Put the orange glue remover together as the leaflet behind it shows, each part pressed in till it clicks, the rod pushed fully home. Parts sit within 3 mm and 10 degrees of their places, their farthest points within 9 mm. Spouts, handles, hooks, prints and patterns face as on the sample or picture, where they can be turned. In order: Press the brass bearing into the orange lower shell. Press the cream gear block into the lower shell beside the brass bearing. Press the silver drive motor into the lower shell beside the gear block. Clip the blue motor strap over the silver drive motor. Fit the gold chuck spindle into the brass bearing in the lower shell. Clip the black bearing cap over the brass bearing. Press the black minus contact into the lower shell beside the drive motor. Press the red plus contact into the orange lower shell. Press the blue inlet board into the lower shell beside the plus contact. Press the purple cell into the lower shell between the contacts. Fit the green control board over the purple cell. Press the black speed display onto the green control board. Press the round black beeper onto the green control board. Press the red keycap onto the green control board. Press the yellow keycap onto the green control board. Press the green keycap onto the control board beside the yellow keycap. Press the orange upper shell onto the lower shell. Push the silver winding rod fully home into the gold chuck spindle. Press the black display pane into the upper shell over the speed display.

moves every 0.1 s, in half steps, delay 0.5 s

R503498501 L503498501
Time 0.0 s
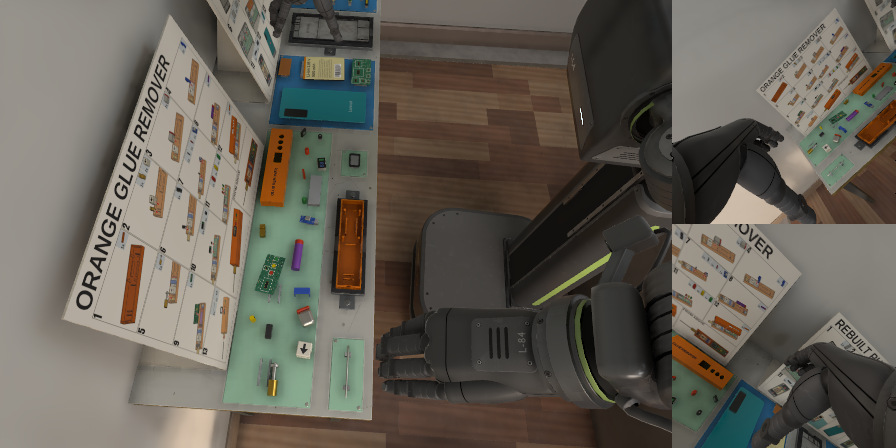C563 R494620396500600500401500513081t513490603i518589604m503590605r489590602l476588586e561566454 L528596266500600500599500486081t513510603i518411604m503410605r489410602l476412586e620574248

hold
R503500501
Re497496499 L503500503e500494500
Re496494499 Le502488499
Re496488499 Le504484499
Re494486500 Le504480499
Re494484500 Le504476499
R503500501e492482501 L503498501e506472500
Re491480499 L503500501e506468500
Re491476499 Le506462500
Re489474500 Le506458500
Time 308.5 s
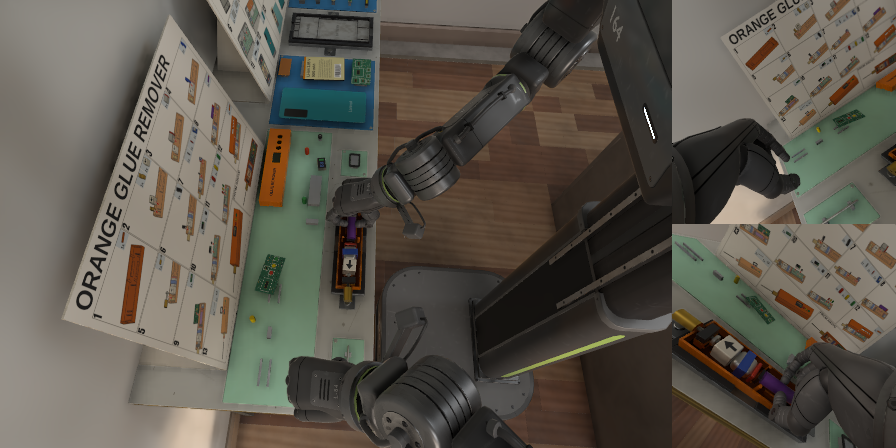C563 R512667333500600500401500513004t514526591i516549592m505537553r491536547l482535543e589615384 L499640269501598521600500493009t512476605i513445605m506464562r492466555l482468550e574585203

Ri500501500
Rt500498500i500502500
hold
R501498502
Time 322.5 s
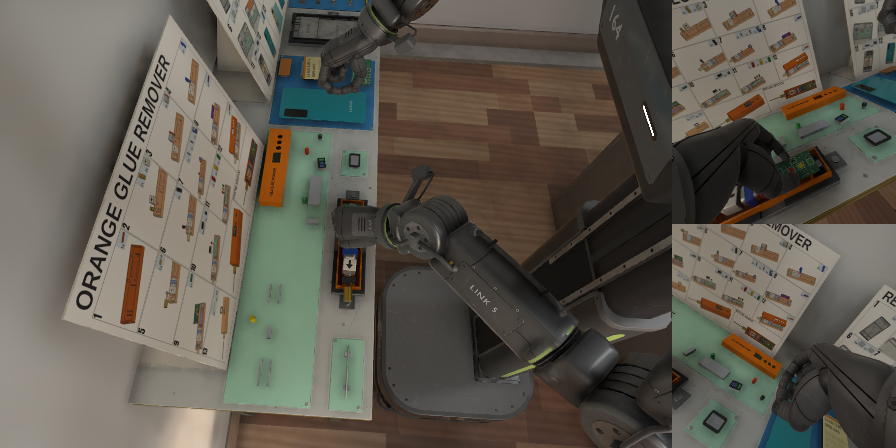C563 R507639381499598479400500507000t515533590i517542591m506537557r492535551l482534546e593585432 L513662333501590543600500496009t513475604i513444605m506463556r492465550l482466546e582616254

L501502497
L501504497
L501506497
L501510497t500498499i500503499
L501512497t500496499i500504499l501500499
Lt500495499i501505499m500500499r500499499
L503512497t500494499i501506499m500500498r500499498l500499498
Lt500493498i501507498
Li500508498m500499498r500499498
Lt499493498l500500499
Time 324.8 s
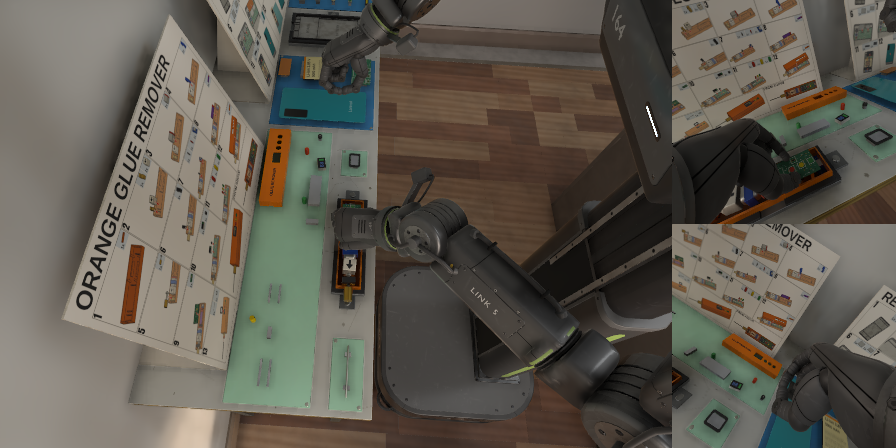C563 R508639381499598479400500507000t515533590i517542591m506537557r492535551l482534546e593585432 L513663333501590544600501496009t515475604i514445605m506462553r492464547l482465543e582616253

hold
hold
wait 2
Rt500499503i499503504
Rt501486512i497518514m500500502r500499501l500500501
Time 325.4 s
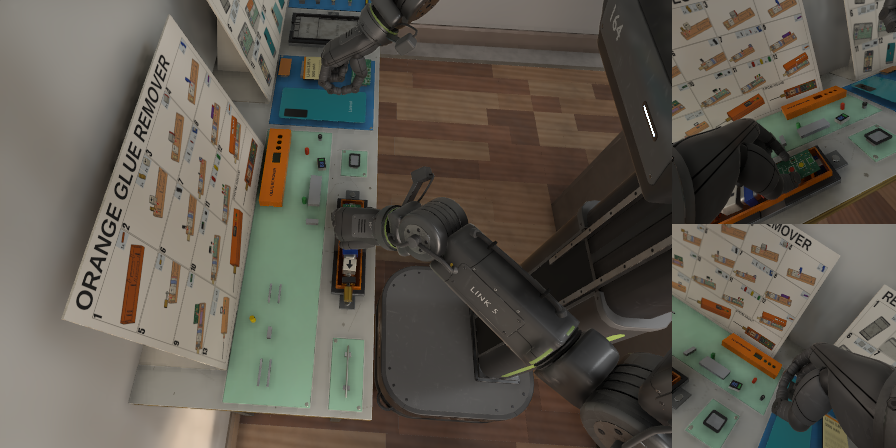C563 R507639382499598479400500507000t515533590i517542591m506537557r492535551l482534546e593586432 L513663333501590543600501496009t514475604i513445605m506462553r492464547l482465543e583616254

Rt499471515i496536514m500500504r500499502
Rt497462510i497541507m500500505r500498503l500499502
Rt499471503i499527500l500499503
Rt499483498r500500502
Ri501504499
Ri500502499l500500501
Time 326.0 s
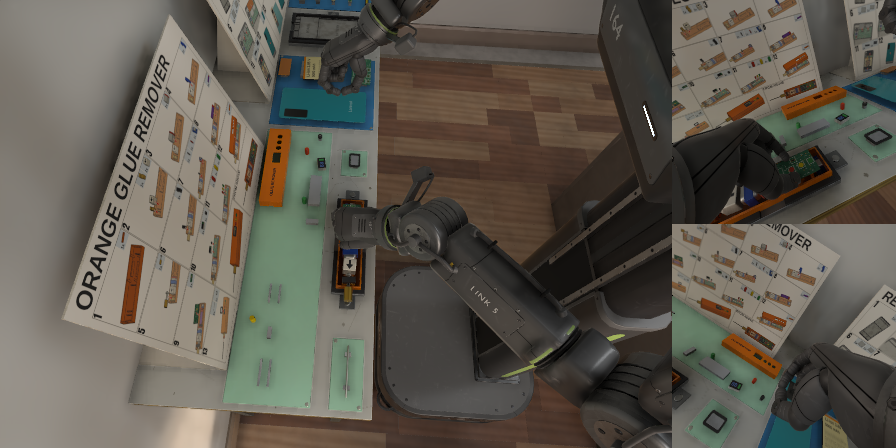C563 R507639382499598479400500507007t515526598i514553602m506537558r492534551l482534546e593585432 L513663333501590543600501496009t514475604i513445605m506462553r492464547l482465543e583616254

Rr500500501
L501500497500500500500
Ri500501500
hold
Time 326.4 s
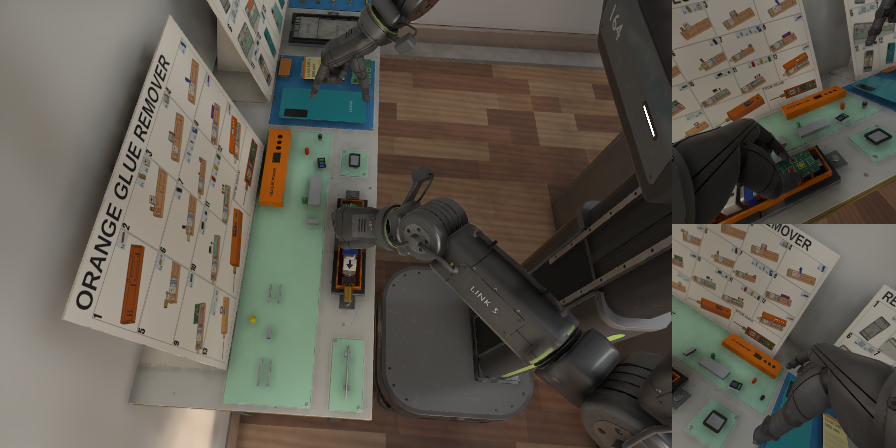C563 R507639381499598479400500507057t513493604i513587605m506537562r492533554l482533549e593585432 L513663333501590543600501496009t514475604i513445605m506462553r492464547l482465543e583616254

hold
L501500497
hold
hold
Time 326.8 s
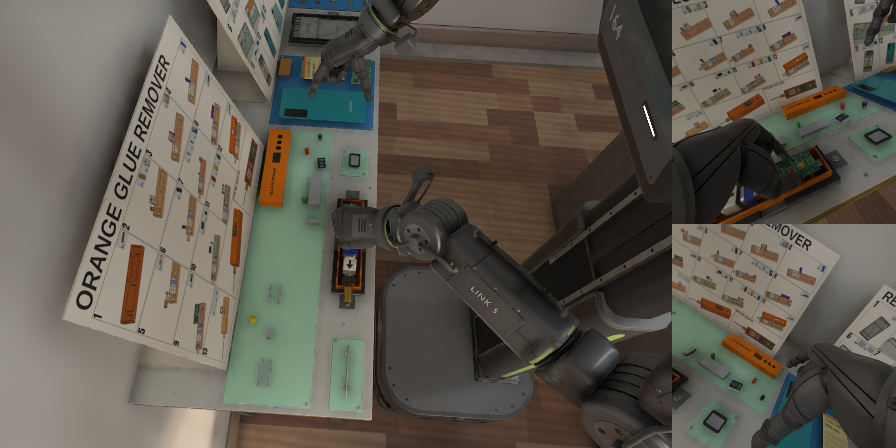C563 R507639382499598479400500507061t513490603i513589604m506537562r492533555l482533550e593586432 L513663333501590543600501496009t514475604i513445605m506462553r492464547l482465543e583616254

hold
Rt500502500i500499500 Lm500500499
R501500497t500510501i500494501 Lt500494498i501506498m500501500
R501500497501498502500t500515501i500489501 L503502497499500498500t499499500i500501500m500501504r500500501l501501502
R498504494500490500500t500514501i500486501 L503494497t499505500i500496500m500500506r500501504l501501505
R497508492500482500500t500513500i500486500 L502484495t499506501i500495501m500501509r500502505l501502506
R492512488500470500500t500513500i500487500 L498470484497500499500t498507501i499494501
R489516487498460501500t500512500i500487500 L494456466t499503500i499497500l500500503
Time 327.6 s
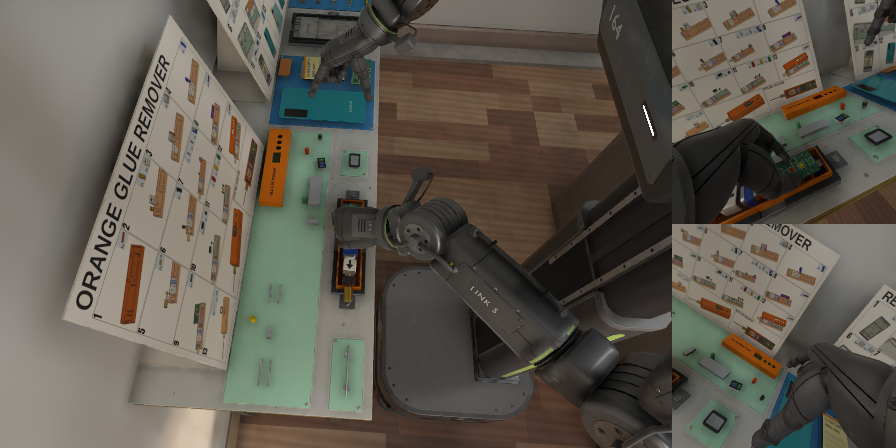C563 R507639382499598479400500507059t513491604i513588604m506537562r492533555l482533550e593585432 L513662333501590543600501496009t514475604i513445605m506462553r492464547l482465543e583616254

R488518483498452501500t500511500i500488500 L488452436494500500500t500501500r500500502l500500501
R486518484497450499500t500508500i500490500 L482452407490502501500i500501500
R486518484498450501500t500502500i500495500 L476454383488502502500r500500502
R486518484496450499500t500503500i500497500 L473456368485502501500e479464391
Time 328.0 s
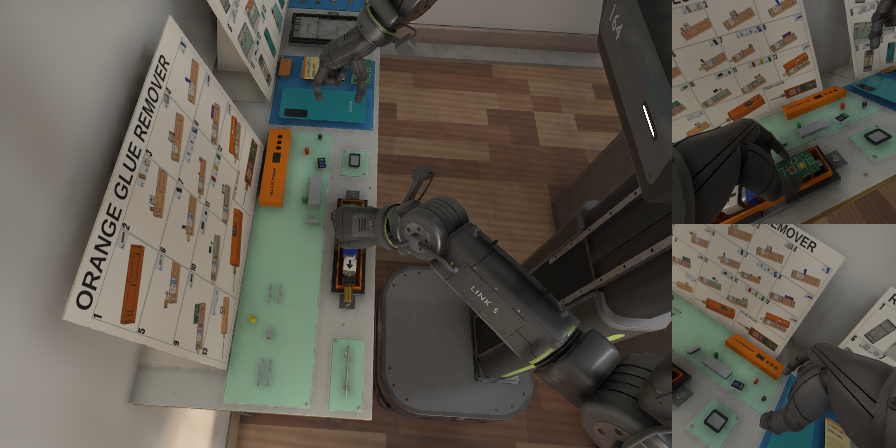C563 R507640381500598479400500501033t513508605i513571605m506537562r492533555l482533550e592585432 L513661333502591542600500496015t513480604i513441605m506463560r492465552l482467548e582616253

R486520484496448499500t500504499i501496499 L473458361485502501500
R486520484497448499500t500502500i500499500 L472460359485502501500r500501501
R486518484498448501500t500503499i500497499 L472460359485502501500
R486518484498448501500t500506499i500494499m500500498r500501498l501500499 L472460359485502501500
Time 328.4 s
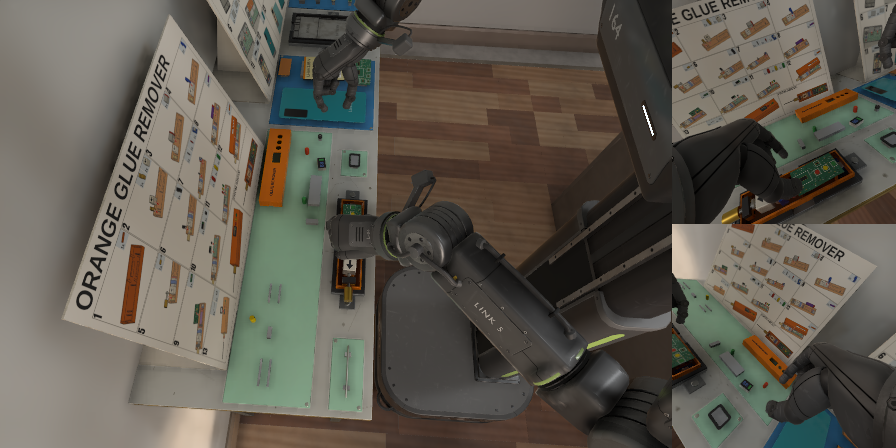C563 R505643379506598479403500477014t513521605i513557605m506537562r492533555l482533550e586582435 L511655323502592539600500496018t513482605i512439605m506464563r492466554l482467550e582614247

R486518484497448499500t499500500i499501500m499500500r500501500l501500500 L472460359485504501500
R487520481497448499500r500500501 L473460363485504501500
R487520481497448499500m500500501l500500501 L477466379488502502500e484414410
R486520479497448499500i500502501 L481470403490502501500e486424431
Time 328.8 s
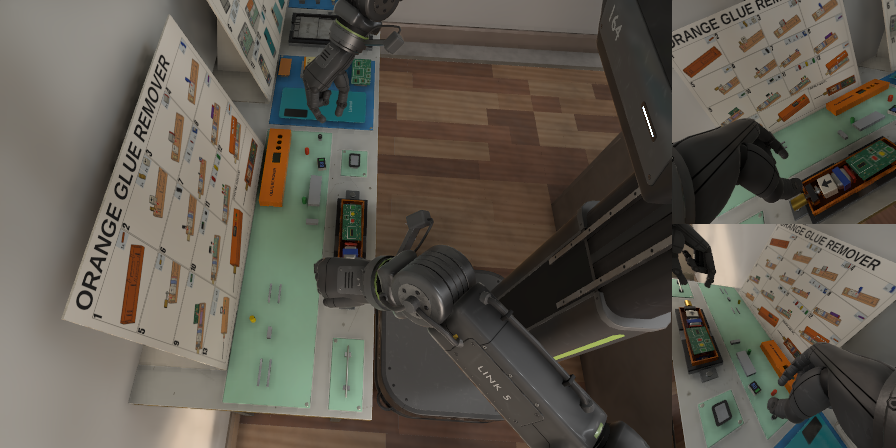C563 R503647376513597480415500448010t513524604i513554605m506537562r492533555l482533550e576580435 L506648299502595531600500495017t513482605i513440606m506464563r492466556l482467550e578606226

R487520481497446499500t500499500 L488480434
R487520481499446498500 L493486462
R487520481499448498500 L498494482
R487520481499448498500 L500498494498500501500
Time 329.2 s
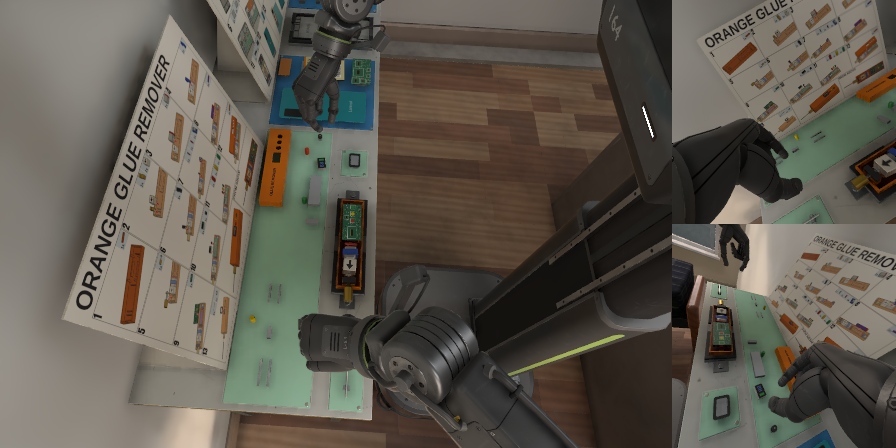C563 R501650374518597482429500429009t513525604i513554605m505537562r492534555l483533550e570583433 L502643280502597525600500494017t513482605i513440606m506464563r492467556l482467550e577597214

R487518481499448498500
R487518481499448498500 L502500499
R487520481499448498500
R488518483499450498500e431500448
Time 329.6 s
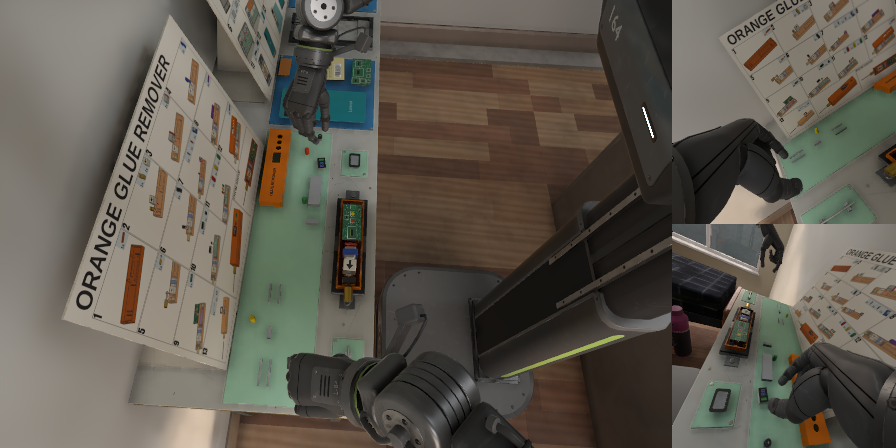C563 R499653371523596487452500412010t512523604i513556606m505537562r492534556l482533550e563587427 L500640269501598522600500493017t513482605i513440606m506464563r492467556l482467550e575587205

R490516484499456498500e435492455
R492512488499464498500e441484465
R494508494500476500500e456486477
R497504497502486499500e472486486
